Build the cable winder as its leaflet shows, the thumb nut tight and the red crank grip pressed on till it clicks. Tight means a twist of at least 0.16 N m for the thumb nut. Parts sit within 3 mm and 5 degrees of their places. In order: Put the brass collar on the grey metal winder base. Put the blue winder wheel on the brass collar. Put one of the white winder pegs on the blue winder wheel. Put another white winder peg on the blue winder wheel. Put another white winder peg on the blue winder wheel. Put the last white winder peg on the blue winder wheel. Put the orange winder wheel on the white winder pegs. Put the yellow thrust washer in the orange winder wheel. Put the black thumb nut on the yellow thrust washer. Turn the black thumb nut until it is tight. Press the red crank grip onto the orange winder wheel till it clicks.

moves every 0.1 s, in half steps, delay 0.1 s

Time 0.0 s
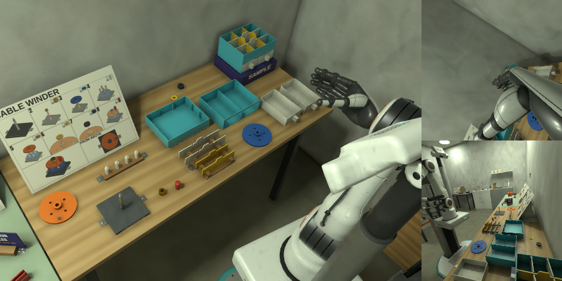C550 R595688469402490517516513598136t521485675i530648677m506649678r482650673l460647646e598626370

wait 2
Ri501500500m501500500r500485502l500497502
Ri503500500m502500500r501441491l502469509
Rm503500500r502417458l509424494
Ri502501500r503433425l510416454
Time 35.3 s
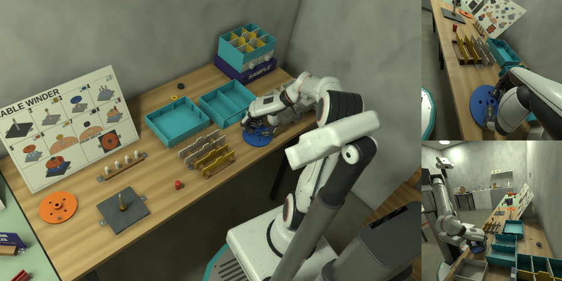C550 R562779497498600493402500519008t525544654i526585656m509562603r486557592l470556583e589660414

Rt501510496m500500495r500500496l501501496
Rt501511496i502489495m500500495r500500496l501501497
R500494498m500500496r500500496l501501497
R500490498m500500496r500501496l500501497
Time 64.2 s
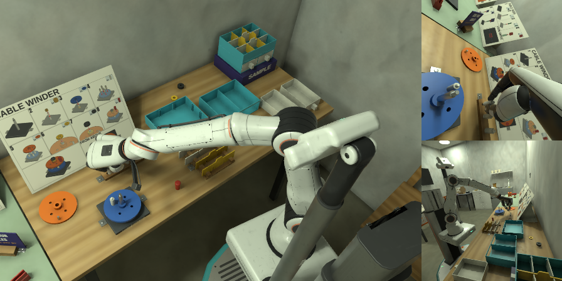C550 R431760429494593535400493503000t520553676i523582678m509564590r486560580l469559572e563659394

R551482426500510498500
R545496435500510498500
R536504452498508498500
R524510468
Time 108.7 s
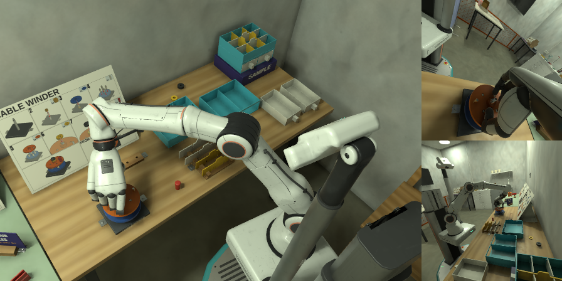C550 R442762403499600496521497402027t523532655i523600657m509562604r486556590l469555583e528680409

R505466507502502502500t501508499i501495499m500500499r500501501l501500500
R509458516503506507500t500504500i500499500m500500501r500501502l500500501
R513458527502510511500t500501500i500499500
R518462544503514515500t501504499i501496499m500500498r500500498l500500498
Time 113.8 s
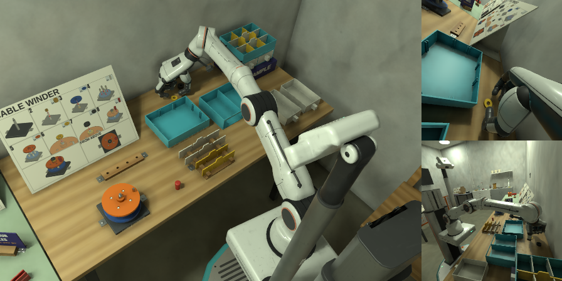C550 R475777542500600501405500469021t524537655i524596657m509562606r486557594l470555585e551711465

R500508498
R500508498
R502508498
R502508498
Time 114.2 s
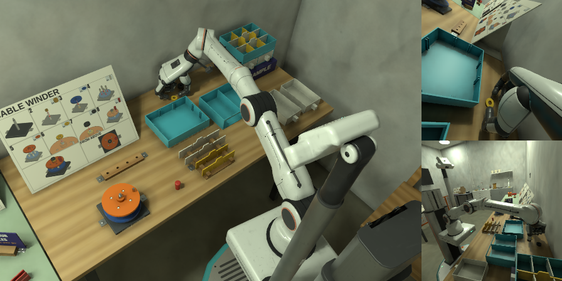C550 R475779542500600501405500469021t524537655i524596657m509562606r486557594l470555585e551711465

R502508498
R500508498
R502498498
hold
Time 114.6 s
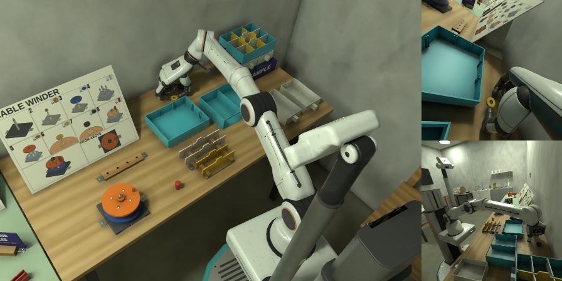C550 R474781542500600501405500469020t524537655i524596656m509562606r486557594l470555585e551712465

Ri499500500
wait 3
Rt500501500
Rt500505500i500495500
hold
Ri500495500
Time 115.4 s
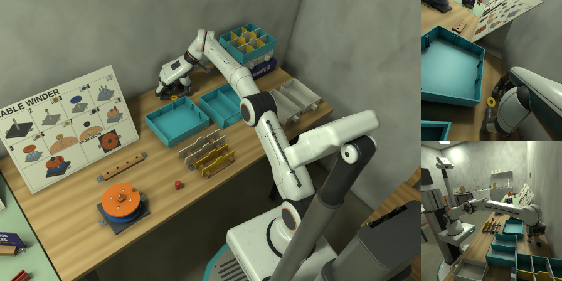C550 R475781542500600501405500469016t524540655i524594656m509562606r486557594l470555585e551711465

Rt500502500i500495500
R500498498i500495500
Rt500502500i500495500
Rt500503500i501495500
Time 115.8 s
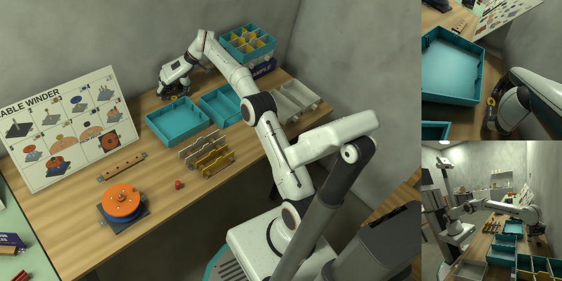C550 R475781542500600501405500469010t524543655i525588657m509562606r486557594l470555585e551711465

Rt500503500i501495500
Rt500500499i500499499m500500499r500500499
R502500498t500502498i500497497m500500496r500501496l501501497
Ri500497498m500499495r500500496l501501496
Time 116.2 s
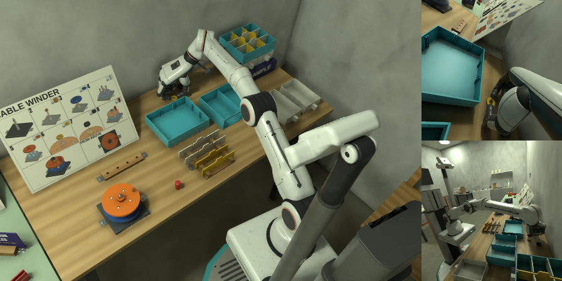C550 R475780542500600501405500469008t524544654i525585657m509562605r486557593l470556585e551711465

R502500498t501504499i501496499m500500495r500500496
Rm500500495r500500496l501500496
Rm500500496r500500496
Rm500500496r500501496l500501497
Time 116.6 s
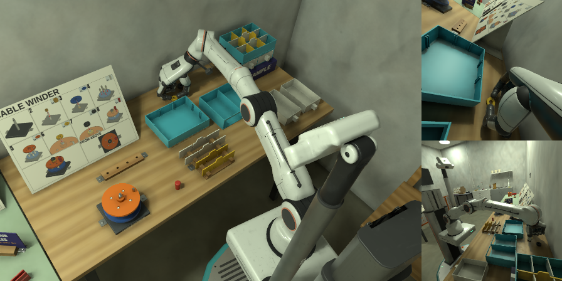C550 R475780542500600501405500469008t525544654i526585656m509562599r486557588l470556580e551711465

Rm500500496r500501496l500501497
hold
Rm500501497r499501497l500501497
hold
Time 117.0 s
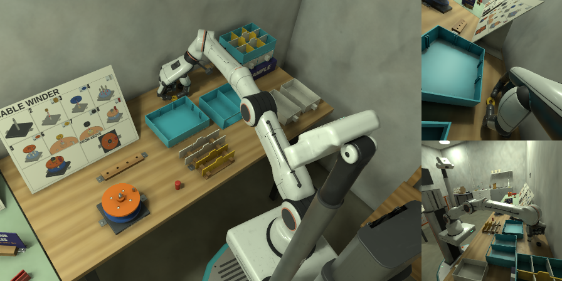C550 R475780542500600501405500469008t525544654i526585656m509562594r487558584l470558576e551711465

hold
R502496498m500501499r500502499
R500494498
R500484498
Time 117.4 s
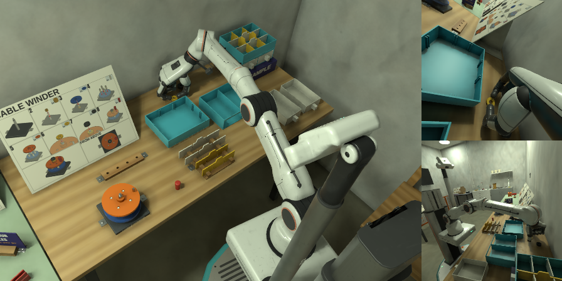C550 R475780542500600501405500469009t525544654i526585657m509563592r486559581l469558574e551711465

R499474494502498502500
R499458482505496505500
R497448471511494508500
R494440458516492511500
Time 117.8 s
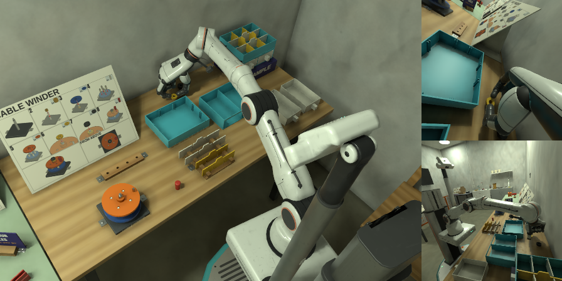C550 R474774540497600503406498467009t525544654i526585657m509564591r486560581l469558574e553701460

R492440447518490512500
R490442435522486514500
R490448427521484516500
R486458416520482514500
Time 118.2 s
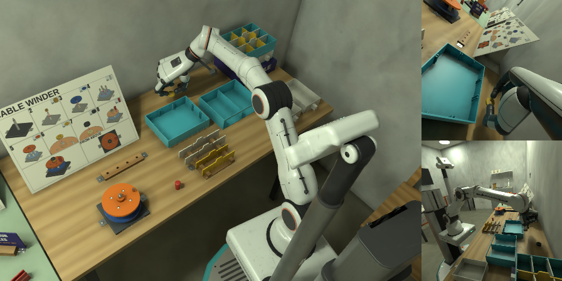C550 R472763531488598516409495460009t525544654i526585657m509564591r486560581l469558574e557685448

R481466407516482511500
R478478400511482508500
R477484396505480505500
R475490395500480500500
